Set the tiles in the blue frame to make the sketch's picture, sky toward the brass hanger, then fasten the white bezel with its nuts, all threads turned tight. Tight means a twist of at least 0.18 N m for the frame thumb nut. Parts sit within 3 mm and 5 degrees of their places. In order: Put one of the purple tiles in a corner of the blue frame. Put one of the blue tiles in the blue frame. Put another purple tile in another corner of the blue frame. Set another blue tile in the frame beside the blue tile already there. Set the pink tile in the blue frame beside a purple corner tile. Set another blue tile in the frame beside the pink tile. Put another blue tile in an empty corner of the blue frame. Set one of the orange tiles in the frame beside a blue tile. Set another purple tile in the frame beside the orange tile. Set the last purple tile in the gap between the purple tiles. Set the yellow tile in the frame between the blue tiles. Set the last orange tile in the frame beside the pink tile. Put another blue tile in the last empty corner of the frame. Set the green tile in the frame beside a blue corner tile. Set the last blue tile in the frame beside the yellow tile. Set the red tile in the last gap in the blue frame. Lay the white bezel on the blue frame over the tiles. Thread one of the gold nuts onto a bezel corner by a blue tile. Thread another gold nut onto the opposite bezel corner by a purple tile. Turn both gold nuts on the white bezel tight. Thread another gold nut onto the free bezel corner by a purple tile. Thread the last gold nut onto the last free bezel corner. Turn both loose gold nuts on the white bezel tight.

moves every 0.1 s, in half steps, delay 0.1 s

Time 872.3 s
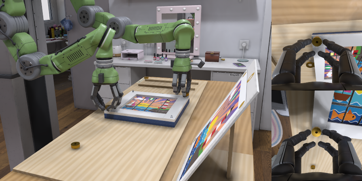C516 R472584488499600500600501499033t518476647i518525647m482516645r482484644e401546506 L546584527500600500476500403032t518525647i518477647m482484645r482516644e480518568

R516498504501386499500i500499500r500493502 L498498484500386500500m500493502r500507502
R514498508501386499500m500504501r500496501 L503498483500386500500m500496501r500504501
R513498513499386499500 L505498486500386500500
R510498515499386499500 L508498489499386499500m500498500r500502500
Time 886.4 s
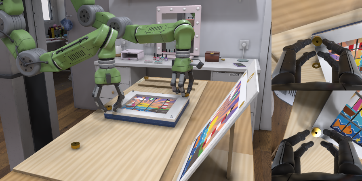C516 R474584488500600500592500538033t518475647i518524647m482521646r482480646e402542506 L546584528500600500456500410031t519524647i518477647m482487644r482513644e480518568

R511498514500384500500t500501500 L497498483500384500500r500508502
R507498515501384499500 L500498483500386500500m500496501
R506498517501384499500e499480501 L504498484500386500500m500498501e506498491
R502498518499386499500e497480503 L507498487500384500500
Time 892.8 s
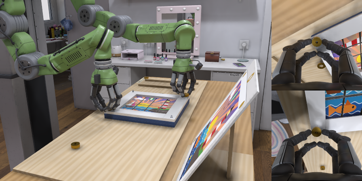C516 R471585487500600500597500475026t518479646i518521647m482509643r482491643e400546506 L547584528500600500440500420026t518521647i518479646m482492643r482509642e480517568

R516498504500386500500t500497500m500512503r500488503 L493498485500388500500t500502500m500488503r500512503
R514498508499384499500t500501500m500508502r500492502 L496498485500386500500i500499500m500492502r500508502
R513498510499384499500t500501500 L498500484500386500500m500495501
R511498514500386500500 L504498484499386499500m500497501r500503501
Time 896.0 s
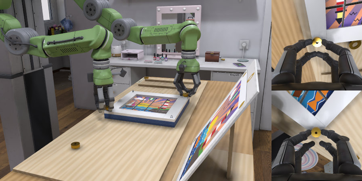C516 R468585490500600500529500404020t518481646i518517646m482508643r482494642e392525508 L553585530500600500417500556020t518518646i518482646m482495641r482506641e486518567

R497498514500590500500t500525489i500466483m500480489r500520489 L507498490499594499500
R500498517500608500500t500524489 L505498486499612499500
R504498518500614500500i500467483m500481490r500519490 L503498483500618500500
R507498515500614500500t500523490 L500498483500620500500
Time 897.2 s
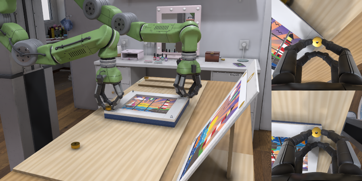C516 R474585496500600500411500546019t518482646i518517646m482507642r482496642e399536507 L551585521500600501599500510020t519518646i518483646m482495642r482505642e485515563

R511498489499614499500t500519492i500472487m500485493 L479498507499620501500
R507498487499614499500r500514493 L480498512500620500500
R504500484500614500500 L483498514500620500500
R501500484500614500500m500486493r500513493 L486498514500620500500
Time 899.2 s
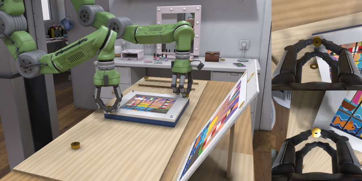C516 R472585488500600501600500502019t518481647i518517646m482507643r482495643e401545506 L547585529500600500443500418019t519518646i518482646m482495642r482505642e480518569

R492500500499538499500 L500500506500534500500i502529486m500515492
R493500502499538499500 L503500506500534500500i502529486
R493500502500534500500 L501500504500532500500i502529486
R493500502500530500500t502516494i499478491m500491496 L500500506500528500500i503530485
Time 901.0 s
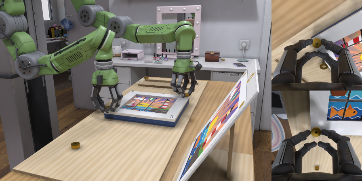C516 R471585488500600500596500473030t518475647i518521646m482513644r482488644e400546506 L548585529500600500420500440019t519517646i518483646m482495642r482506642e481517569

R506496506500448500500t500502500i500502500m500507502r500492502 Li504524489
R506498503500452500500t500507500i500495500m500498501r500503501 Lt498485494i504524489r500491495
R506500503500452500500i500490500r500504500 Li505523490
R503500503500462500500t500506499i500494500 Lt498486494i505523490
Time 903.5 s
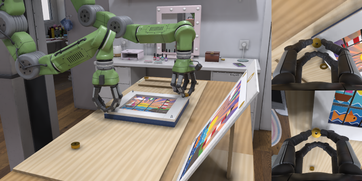C516 R471585488500600500598500478019t518481647i518516646m482506642r482495642e400546506 L548585529501600500420500440019t519517646i518483646m482495642r482506642e481517569

Ri499476489m500487494r500512493 Li506524489
Ri499476489m500488494r500512494 Li506524489
Ri498476489 Li506524489
R497498503500506500500i498476489 Lt499492498i503513496m500505498r500495498
R497498503500512500500i498476489 L494498506t500501500i500501500m500501500r500499500
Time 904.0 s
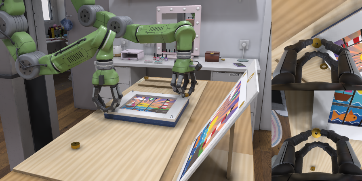C516 R471585488500600500597500477019t517481647i518517646m482506642r482495642e400546506 L548585529500600500420500440019t519517647i518483646m482495642r482506642e481517569

R497498503499514499500i498476489 Li500499500m500499500r500501500
R496498501499516499500i498476489 Lt500501500i500499500m500498500r500502500
R497498503500516500500i498476489 L496500504t500501499i500499499
R497498503500514500500i498476489 Lt500502500i500498500m500497500r500503500
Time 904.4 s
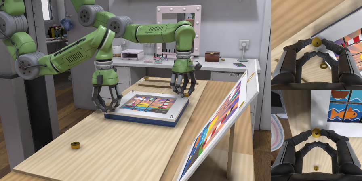C516 R471585488500600500595500467019t517481647i518517646m482506642r482495642e399547506 L547585530500600500420500440024t519520647i518480647m482492643r482508643e481517569

R497498503500510500500i498476489 L496498501500488500500t499506500i500495500m500489502r500510502
Ri497476489 L493496502500466500500t499506500i500494500m500487503r500512503
Ri497476489 L490496499500446500500t499506500i500496500m500488503r500511503
Ri497476489 L490496493500432500500t500501500i500499500m500492502r500508502
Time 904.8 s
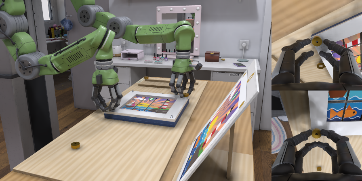C516 R471585489500600500593500464018t519483646i518517646m482506642r482495642e399547506 L547585530500600500435500424035t518526647i518475647m482481645r482519645e480518569

Rt500517493i497476489r500511494 L490496490500426500500t500498500i500501500
Ri497477490m500489495 L493498490500426500500
Rt500516494i497477490 L496500490500432500500t500495500i500505500m500504501r500496501
Ri497477490r500510495 L496500490500442500500t500491500i500510500m500504500r500496500
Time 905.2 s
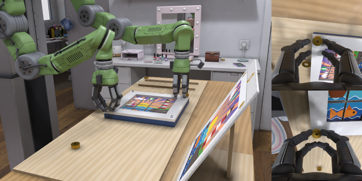C516 R471585489500600500593500463018t519483646i518517646m482506643r482495642e399547506 L545585528500600500482500402032t518524647i518476647m482478647r482522646e480519568

Ri497477490 L497500494500460497500t500495500i500505500m500505500r500496500
Ri497478490m500490495 Lt500500499i500505500m500506500r500495500
Rt500515494i497479491r500509496 L499500501500496500500t500501499i500500499
Ri497479491m500491496 Lt500498499i500502499m500501500r500499500
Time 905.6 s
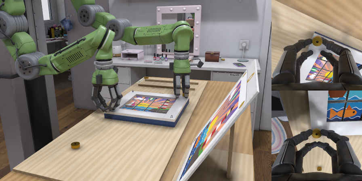C516 R470585489500600500593500463018t519483647i518517646m482506643r482495643e399547506 L545585527500600500500500400025t518522647i518481647m482484647r482517647e479519568

Rt500514494i498479491r500508496 Lt500488497i500514495m500511496r500489496
Ri498480492m500492496 L499498501500508500500t500479493i500526489m500522489r500477489
Ri498480492 L499498504500520500500t500474488i500534482m500530482r500470483
Ri498480492 L499498507500530500500t500475489m500522487r500479488
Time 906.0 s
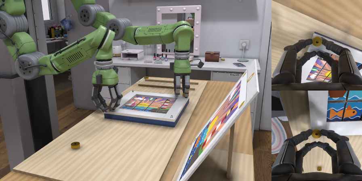C516 R471585489500600500593500463018t519483647i518517646m482506643r482495643e399547506 L545585527500600500493500400021t518519646i518482646m482495642r482505642e480519568

Ri498480492 L499498507500534500500i500534483m500520489
Rt499513495i498480492 L499498507500532500500i500533483
Ri498480492 L500498506500528500500t500478491i500529486m500516492r500485492
Ri498480492 L499498504501524499500t500485495i500520492m500507497r500493497
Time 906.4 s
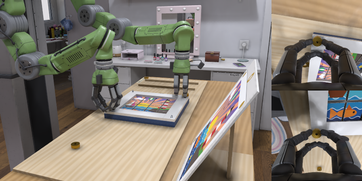C516 R470585489500600500593500463018t519483647i518517646m482506643r482495643e399547506 L546585528499600500471500404019t519518646i518484646m482495642r482505642e480519568

Ri498480492 L499498504500520497500t500484494i500521492m500509496r500492497
Ri498480492m500492497r500507497 L499498504500518500500t499482493i500523490m500511495r500489495
Ri498480492 L499498504500516500500t499481492i500525488m500513493r500487493
Ri498481492m500493497 L499498504500512500500t499479491i500527487m500515492r500486492
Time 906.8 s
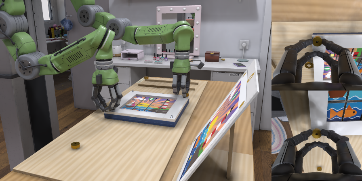C516 R471585489500600500593500463018t519482647i518517646m482506643r482495643e399547506 L546585529500600500458500409019t519519647i518484646m482495642r482506642e480519569

Rt500513495i498481492
Ri498481493 L499498501t499480491i500526488m500514492r500486493
Ri498481493 Lt499480492m500514493
Ri498482493r500506497
Rt500512495i498482492m500494497 L499498501500506500500i501525489m500513493r500487494
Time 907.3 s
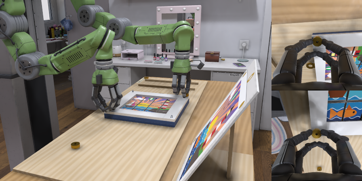C516 R470585489500600500593500463018t519482647i518517647m482506643r482494643e399547506 L546585529500600500456500410019t519519647i518484646m482495642r482506642e480519569

Ri498482492 L499498504500516500500
Ri498482493 L500498506500520500500
Ri498481493 L500498506500520500500t499481492i501524489m500512494r500488494
Rt500513495i498481492m500493496r500507496 L499498504500520500500
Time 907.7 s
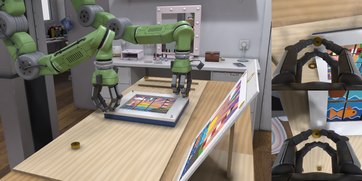C516 R471585489500600500593500463018t519482647i518517646m482506643r482494643e399547506 L546585529500600500447500415019t519519647i518484646m482495642r482506642e480518569

Rt500514495i499480492m500492496r500508496 L499498504500520500500t499482492i501523490m500511494r500489494
Ri499480491 L501498504500520500500i501523490
Ri499480491 L500498503501518499500i501523490
Ri499480491 L500500503501516499500t499481492i501523490m500512494
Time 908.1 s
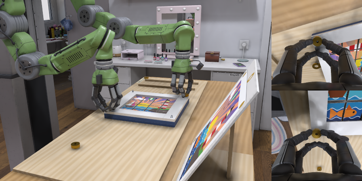C516 R471585489500600500593500463018t519482647i518517646m482506643r482494643e399547506 L547585530500600500436500423020t519519647i518484646m482495642r482506642e480518569

Ri499480492 L499500504500516500500t499480492i502524489r500488494
Ri499481492m500493497 L499498504500514500500i502525489m500513493
L500500503500512500500i502525489
L500500503500510500500i502525489
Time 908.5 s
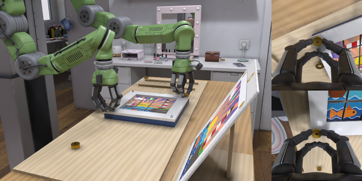C516 R471585489500600500593500463018t519482647i518517646m482506643r482494643e399547506 L547585530500600500429500429020t520519647i518483646m482495642r482506642e480518569

Lt498480492i502525489
Li502524489m500512494
Rt499513495r500507497 Li503524489
Li503524489
Rt500507498i500490497m500497499r500503499 Lt499490496i502513495m500506497r500494497
R497498497t501500500i500499500m500499500r500501500 L497498503t501500500i500501500m500501500r500499500
R497496497t500499500i500501500m500501500r500499500 L497496503t500501500i500499500m500499500r500501500
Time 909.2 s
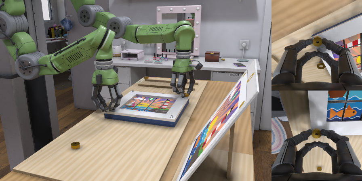C516 R471585489500600500593500463020t519481647i518517647m482507643r482494643e399547506 L547585530500600500427500432022t521520647i518483647m482494643r482506643e480517569

R497494497t500499500i500501500m500502500r500498500 L496494501t500501500i500498500m500499500r500501500
R497488500t500499499i500502499 L496488501t499501500i500498500m500498500r500502500
R499476501t500498500i500502500m500503500r500497500 L497476500t499502500i500498500m500498500r500503500
R500472494500486500500t500493499i500507499m500512501r500488501 L496470510500490500500t499506499i500494500m500488502r500512502
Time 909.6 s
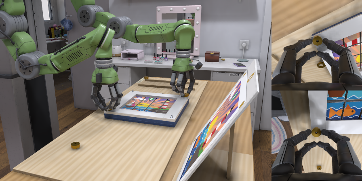C516 R470582488500600500593500463024t519479647i518520646m482509643r482492643e400546506 L547583530500600500427500432026t520523647i518480647m482492643r482509643e480517569

R503476483500462500500t499495500i500505500m500514503r500486503 L490474527500470500500t499504500m500486503r500514503
R505484463500438500500t499497500m500512503r500487503 L478486557500448500500t499501500m500487503r500512503
R508492443500416500500t499501500m500508502r500492502 L469494590500430500500m500491502r500508502
R502496429500404500500t500501500 L460498615500420500500
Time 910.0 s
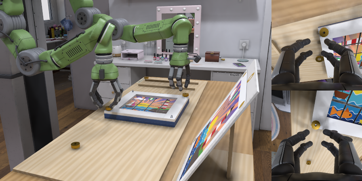C516 R472579481500600500600500505034t518474647i518524646m482522646r482478646e403542504 L543579541501600500454500411035t519526647i518475647m482478646r482522646e474522577

R489498422500400500500r500497500 L458500626501418501500
R478498423499398499500 L455500629501416501500
R472500423499398499500 L454500631501416501500m500499500r500501500
R471500424497398500500 L455500632501416501500
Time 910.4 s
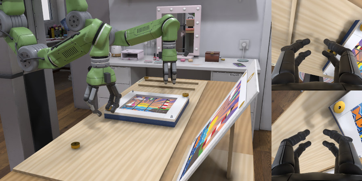C516 R469579464500600501571499571033t519475647i518524646m482524646r482475646e404538501 L534579568501600499513499401035t519525647i518475647m482476647r482524646e461531590

R469498425497398500500 L455502632501416501500
R469504428497398500500 L455502632500416503500
R468516430497400500500 L455502632501416504500
R467524434497400500500 L456500631503416503500
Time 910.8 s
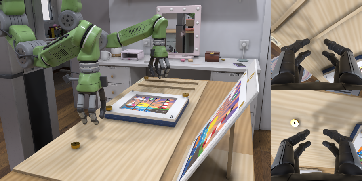C516 R462581449500600501505499600033t519475647i518524646m482524646r482475646e405534497 L525579595501600499568498426035t519525647i518475647m482475647r482525646e450535600

R464526440499398499500 L455500632503416503500
R467520454499408499500 L455510629501416501500
R474514472497424500500 L458530624501416501500
R484508487497448500500 L466538604501424501500
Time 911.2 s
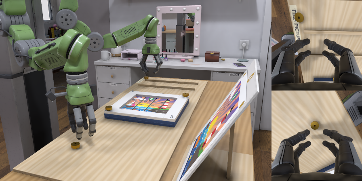C516 R456585438500600501442500582033t519475647i518524646m482524646r482475646e404533494 L516581622501600499598499479035t519525647i518475647m482475647r482525646e443538605

R493504496499476501500 L476530574501438501500
R497500500 L485516544501458501500
L493506518503480500500
L499500504503494500500
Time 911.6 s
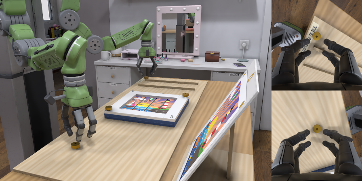C516 R455586438500600500434500575033t519475647i518524646m482524646r482475646e404533494 L513586633501600499599500511035t519525647i518475647m482475647r482525646e442540607

hold
hold
hold
hold
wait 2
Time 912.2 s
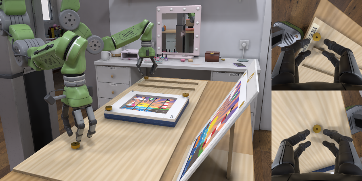C516 R455586438500600500434500575033t519475647i518524646m482524646r482475646e404533494 L513586633500600500599500511035t519525647i518475647m482475647r482525646e442540606

R499520501500510500500 L494518506500522500500
R500538503500518500500 L492534509500540500500
R500536503499514499500 L492534506500530500500
R500524500t500503499i500498500m500498500r500502500 L496524501t499496499i500504499m500503500r500498500
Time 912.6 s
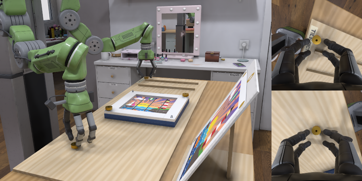C516 R456592438500600500441500580033t519475647i518524646m482524646r482475646e404535495 L512591634500600500600500493035t519525647i518475647m482475647r482525646e441541606

R497514500t500509499i500492500m500492500r500508500 L497514500t499493499i500509499m500508500r500492500
R497506500t500503500i500498500m500498500r500502500 L497506500i500511500m500510500r500490500
Rt500504499i500494498m500494498r500506498 Lt500495500i500504500m500505500r500495500
Rt500507497i500488496m500490496r500510496 Lt500501500i500499500m500505500r500495500
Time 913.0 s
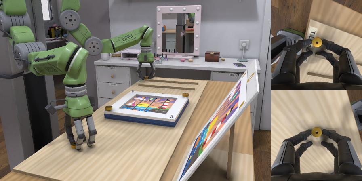C516 R456593438500600500441500581025t519479646i518521646m482520646r482479646e403536495 L512593634500600500600500492023t518520647i518481647m482483647r482517647e441542606

Rt500511496i500484495m500485495r500515495 Lt500496498i500505498m500504498r500496498
Lt500492497i500512496m500510496r500490496
R499492501t500511497i500485495m500492498r500508498 L499494501t500488496i500518494m500514494r500486494
R499484501t500512496 L499484501t500492498i500512496m500506498r500494498
